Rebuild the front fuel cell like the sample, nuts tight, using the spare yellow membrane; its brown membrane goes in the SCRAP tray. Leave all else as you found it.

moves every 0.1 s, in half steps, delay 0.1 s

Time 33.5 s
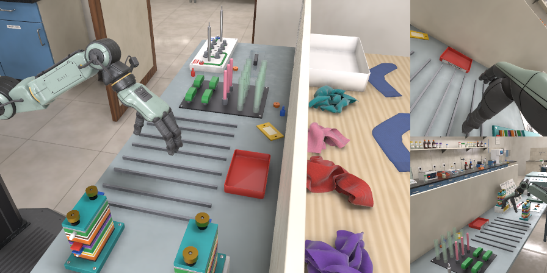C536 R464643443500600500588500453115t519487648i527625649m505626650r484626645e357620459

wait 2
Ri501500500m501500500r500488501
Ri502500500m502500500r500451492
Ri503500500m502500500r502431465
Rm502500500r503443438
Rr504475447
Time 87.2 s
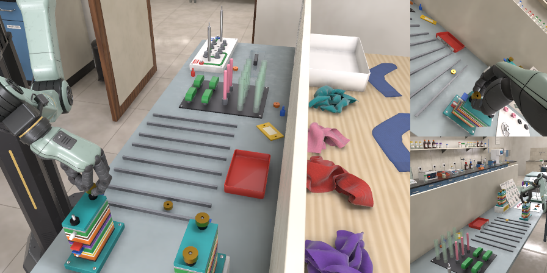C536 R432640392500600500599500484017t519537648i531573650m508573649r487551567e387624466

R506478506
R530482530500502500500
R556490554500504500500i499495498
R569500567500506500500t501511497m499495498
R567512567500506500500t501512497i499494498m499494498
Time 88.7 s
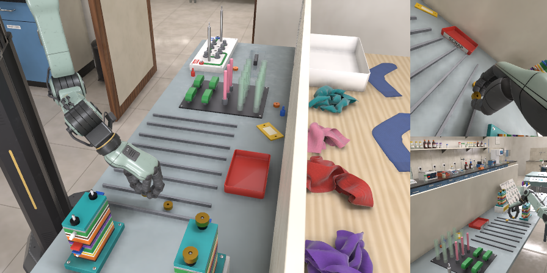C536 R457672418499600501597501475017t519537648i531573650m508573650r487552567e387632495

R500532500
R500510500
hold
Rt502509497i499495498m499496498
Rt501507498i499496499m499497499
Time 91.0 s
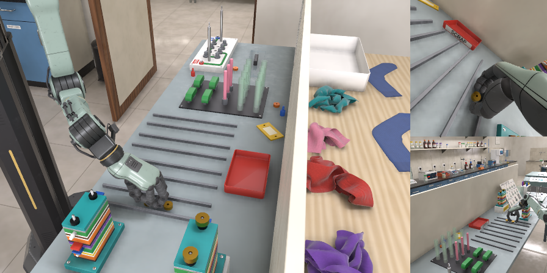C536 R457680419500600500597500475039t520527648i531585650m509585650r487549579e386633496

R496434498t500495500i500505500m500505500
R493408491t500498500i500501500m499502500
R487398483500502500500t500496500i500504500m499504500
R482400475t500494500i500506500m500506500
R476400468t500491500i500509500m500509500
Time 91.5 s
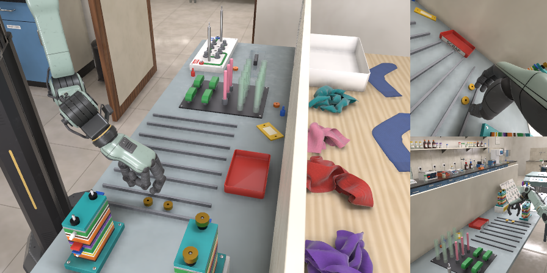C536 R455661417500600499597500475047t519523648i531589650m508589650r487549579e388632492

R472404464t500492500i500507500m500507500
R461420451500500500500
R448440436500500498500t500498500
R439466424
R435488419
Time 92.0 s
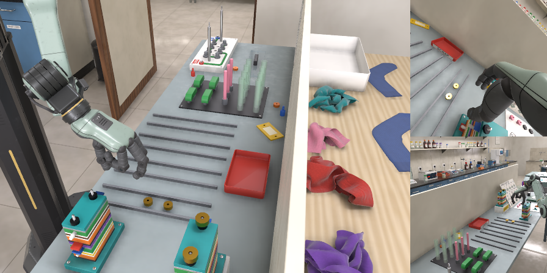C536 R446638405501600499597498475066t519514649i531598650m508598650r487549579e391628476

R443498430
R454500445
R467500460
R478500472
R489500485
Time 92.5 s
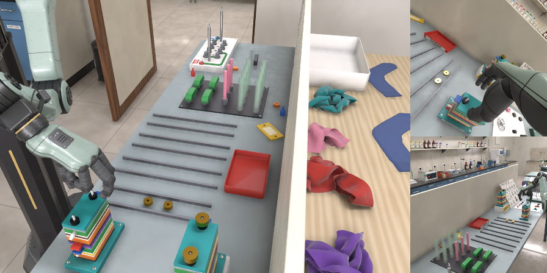C536 R432637387502600500597498475066t519513648i531598650m508598650r487549579e387623463

R494500494
R496500498
hold
hold
hold
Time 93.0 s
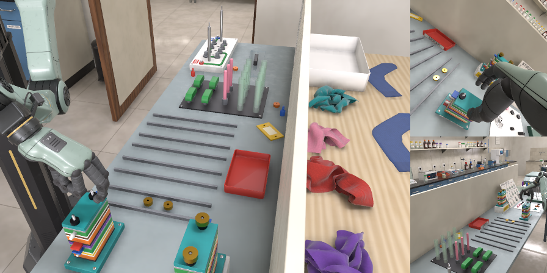C536 R430637385501600500597499475066t519513648i531598650m508598650r487549579e387622462

R500524500
R500548498
R498560498
R498558500
R498548500
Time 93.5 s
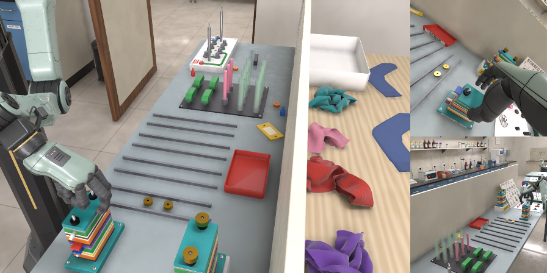C536 R430647385501600500597499475066t519513648i531598650m508598650r487549579e386623465

R500538500
R500528500
R500518500
R500510502
R500506502
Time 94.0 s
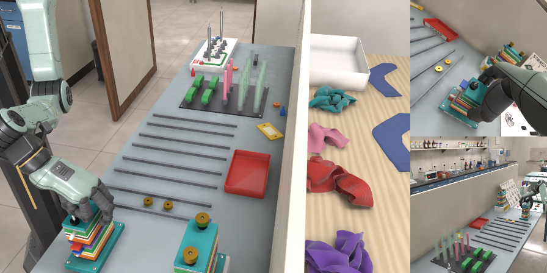C536 R430655385501600500597499475066t519513648i531598650m508598650r487549579e386625468

hold
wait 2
Rt500505500i500496500m500497500
Rt500506500i500495500m500495500
Ri500495500m500495500
Rt500504500i500495500m500495500
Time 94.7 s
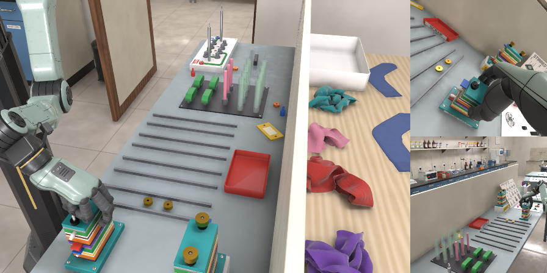C536 R430656385501600499597499475059t519517649i531595650m508596650r487549579e386625469

Rt500504500i500495500m500495500
Ri501500500m500499500
Rt501508499i500496499m500496499r500500499
Rt501517498i499492499m500492498r500500496
Rt502525495i498487498m500488496
Rr500500496
R500498500498500500500t502525495i499486498m500486497r500500497
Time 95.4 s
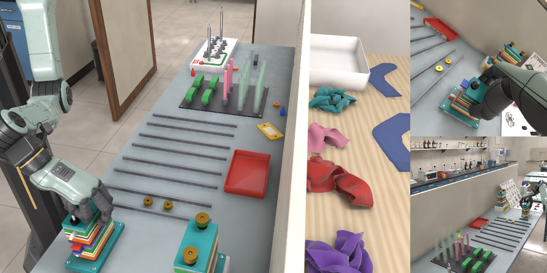C536 R430656385501600499597499475051t520522649i531591650m508591650r487549576e386625469

R502494500494500502500r500500497
R504494502492500501500r500501497
R502494504
R498494504t502526494r500501497
R496494502
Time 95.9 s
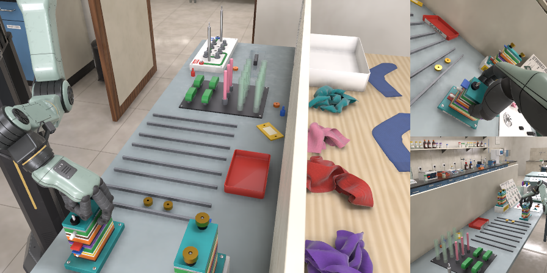C536 R430655385501600495597498475050t520521649i531590650m509590650r487550571e386626471

R496494500m499487496r500501497
R496494496
R500494496
R502492498
R502484500
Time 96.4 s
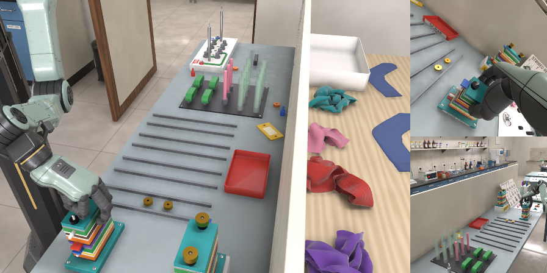C536 R430655385501600496597498475050t520522649i531591650m508591650r487551568e386626470

R500472502
R500462502
R498458502
R500464502
R500476500
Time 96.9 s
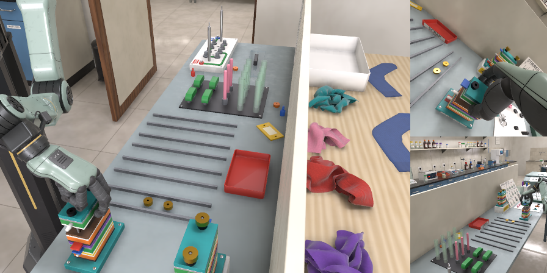C536 R430647385501600495597498475050t520521649i531590650m508591650r487551568e386625468

R500488500
hold
hold
R500482500
R500466502
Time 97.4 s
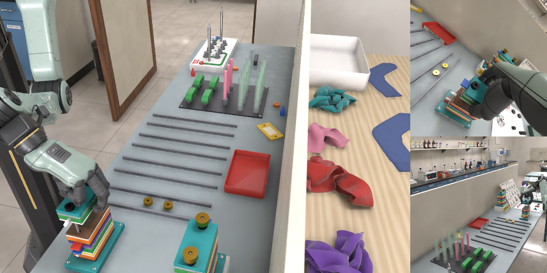C536 R430644385501600496597498475050t520521649i531590650m508591650r487551568e386624467

R500460502
R501466508
R508478529
R514490555
R522496582
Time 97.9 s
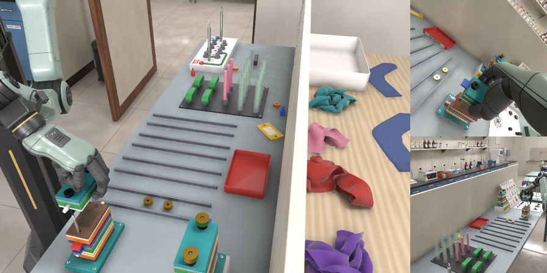C536 R431637389501600495597498475050t520521649i531590650m508591650r487551568e387624466

R527498600502498500500
R527506606
R523518600
R514548579
R506578557
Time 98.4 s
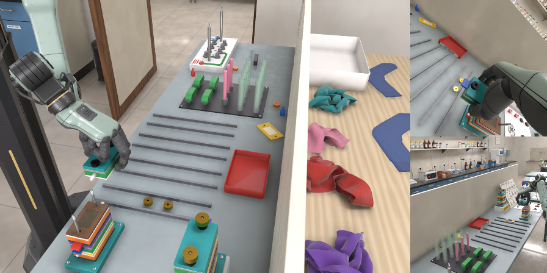C536 R438640415501600496597498475050t520521649i531590650m508591650r487551568e386631486

R499596536
R494602522
R493598514
R493590512
R496576506
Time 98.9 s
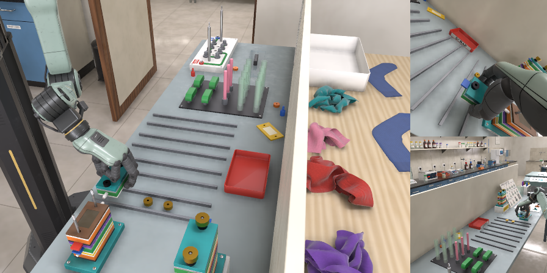C536 R437666423500600497597499475050t520521649i531590650m508591650r487551568e381634505

R498562504
R500542500
R500528500
R500512500
hold
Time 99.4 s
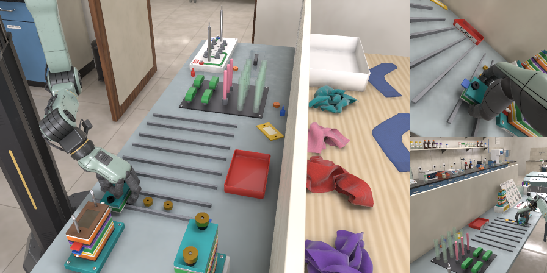C536 R437680424501600497597499475050t520521649i531590650m508590650r487551568e379634509

hold
R500500502t500520496i499490498m500490497r500501500
Rt500507499i500497499m500497499r500501500
Rt501500500i500501500m500501500r500499500
R500500500t501500500r500499500
Rt500499500i500501500
Rm500501500
Rt500498500i500503500m500503500
Rt500494500i500506500m500507500r500499503
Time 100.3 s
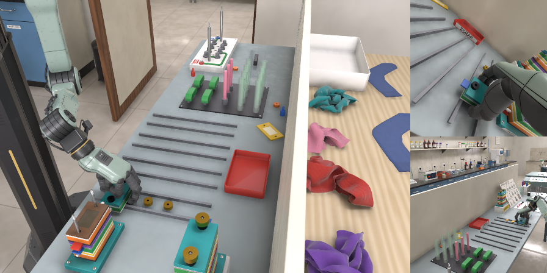C536 R437680424501600496597498475055t520519649i531593650m508593650r487551568e379634510

Rt500494500m500505500r500499506
Rt500497500r500499506
Rr500499507
Rr500499506
hold
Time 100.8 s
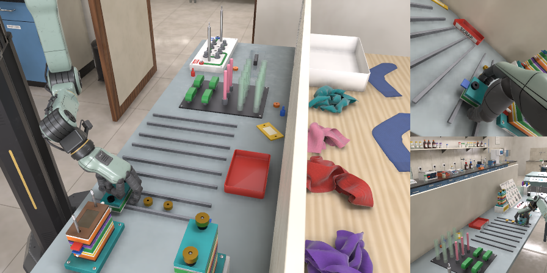C536 R437680424501600496597498475066t520513649i531598650m508598650r487549576e379634510

Rr500500502
hold
R500498500
R500488500
R500470500
R500440496
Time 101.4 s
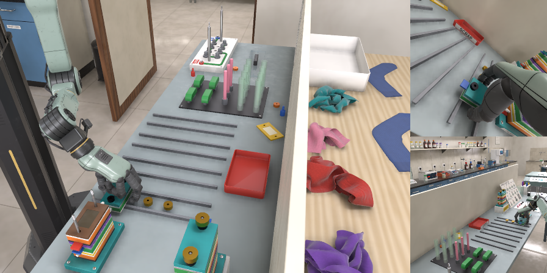C536 R437679424501600496597498475066t520514649i531598650m508598650r487549579e379634509

R501412492
R501400482
R502402472502500498500
R503404464
R501406458
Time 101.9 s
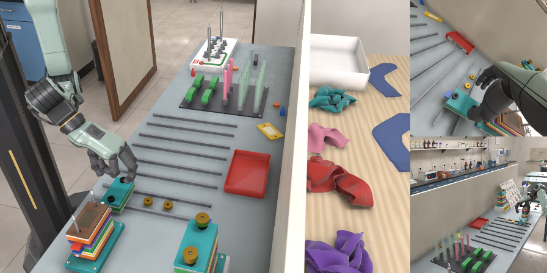C536 R437654419502600496597497475066t520514649i531598650m508598650r487549579e382633501

R494416445502500500500
R489434429504500500500
R482462415
R479484406502500500500
R480496416502500500500
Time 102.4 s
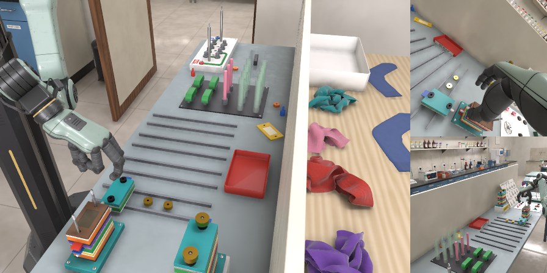C536 R435637403502600498597498475066t520514649i531598650m508598650r487549579e387628476

R483498433
R487500453
R492500467
R495500482500502500500
R497500492
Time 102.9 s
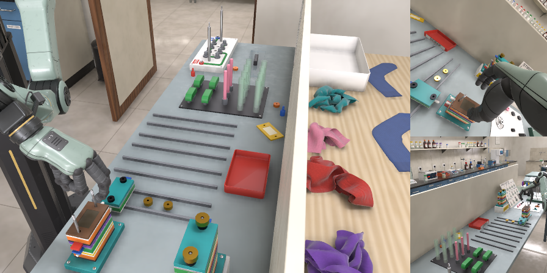C536 R431637386502600500597498475066t520514649i531598650m508598650r487549579e387622463

R498500496
hold
hold
hold
R500526500
R500552500
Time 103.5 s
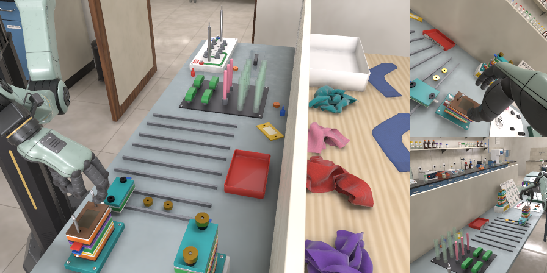C536 R430637385502600500597498475066t520514649i531598650m508598650r487549579e387622462

R500562500
R500560500
R498550500
R498540500498500500500
R500530500
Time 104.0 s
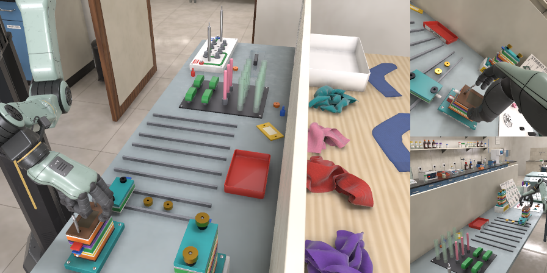C536 R430652385502600500597498475066t520514649i531598650m508598650r487549579e386624467

R500520502
R500512502
R500506500
hold
hold
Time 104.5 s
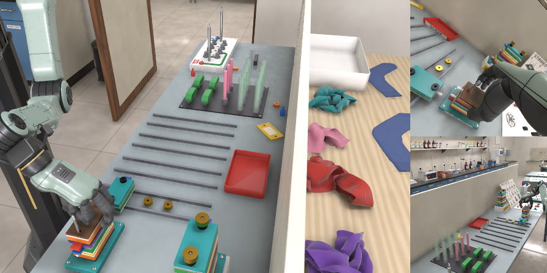C536 R430657385502600499597498475066t520514649i531598650m508598650r487549579e386625469

Rt500502500i500498500m500498500
Rt500505500i500495500m500495500
Rt500505500m500494500
Rt500505500i500495500m500494500
Rt500504500i500495500m500494500
Rt500499500i500495500m500499500
Ri500499500
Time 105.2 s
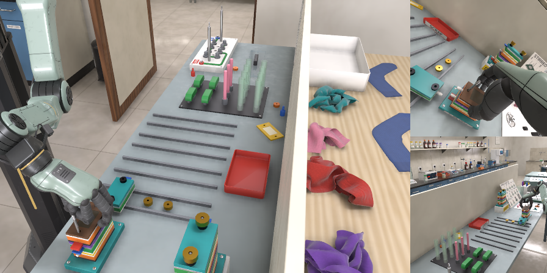C536 R430657385502600499597498475054t520519649i531592650m508591650r487549579e386625469

Rt500505500i499499500m500497499
Rt500510499i499496499m500494498r500500497
Rt500514498i499494499m500493498r500500496
R500498500i500494499
R500490500t501513498i500493499m500492498r500500497
R500480500r500500497
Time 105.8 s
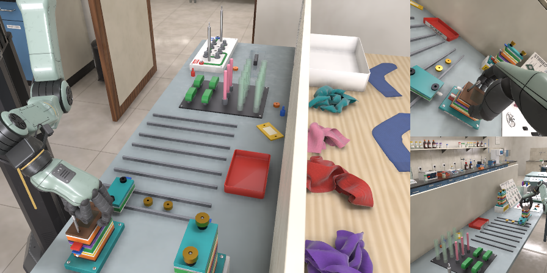C536 R430657385502600499597498475051t520520649i531590650m508590650r487549576e386625469

R500468500r500500497
R500458500r500501497
R500452500
R500452500r500501497
R500456500
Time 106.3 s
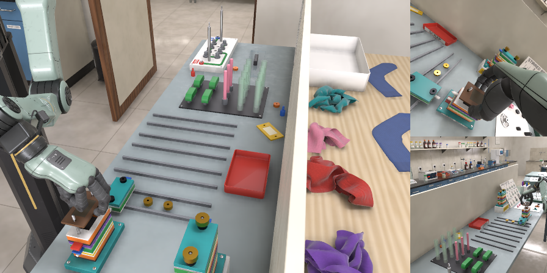C536 R430646385502600499597498475051t520520649i531590650m509590650r487550571e386624466

R500462500r500501497
R500474500
R500486500
hold
hold
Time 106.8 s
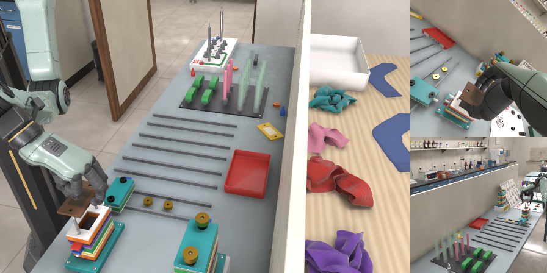C536 R430639385502600499597498475051t520520649i531590650m509590650r487551568e387622463

hold
R500490500
R506484504
R536486525
R569496545
R584500556
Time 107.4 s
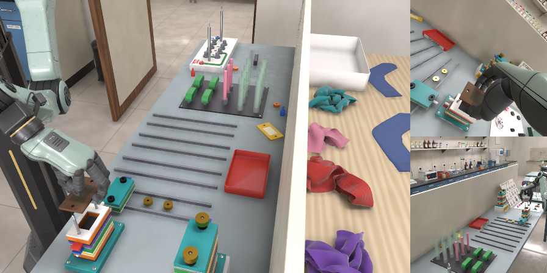C536 R433637387502600499597498475051t520520649i531590650m509590650r487551568e388622463

R586500558
R584500556
R584500554
R584500556
R584504556500498500500
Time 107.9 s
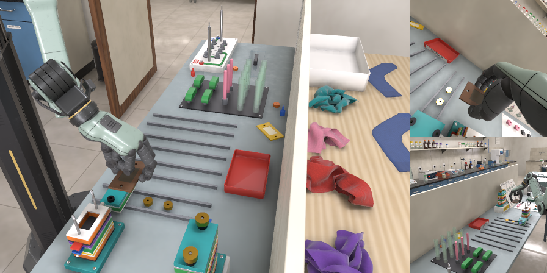C536 R457637402501600499597499475051t520520649i531590650m509590650r487551568e396625472

R582514556
R580520556
R578528556
R578532554
R576536553
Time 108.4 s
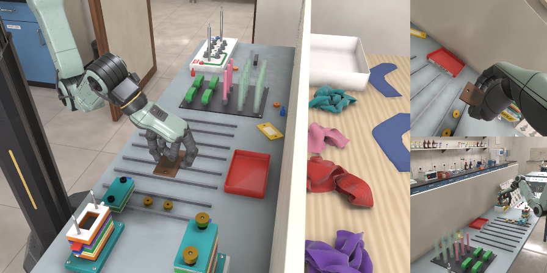C536 R477640416500600499597499475051t520520649i531590650m509590650r487551568e403626479

R576536553
R576536553502500500500
R576536553
R576536553
R576536553
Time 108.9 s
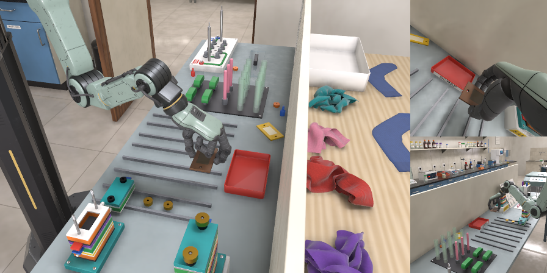C536 R499650431500600500597500475051t520520649i531590650m509590650r487551568e409626485

R576536553
R576534553
R565530545
R552524536
R538516525
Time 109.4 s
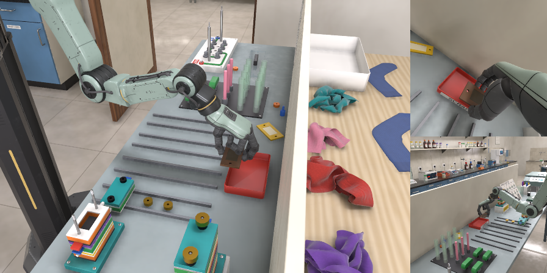C536 R521661447499600500597501475051t520520649i531590650m509590650r487551568e417624489

R527510516
R515506509
R508502505
hold
R500500500
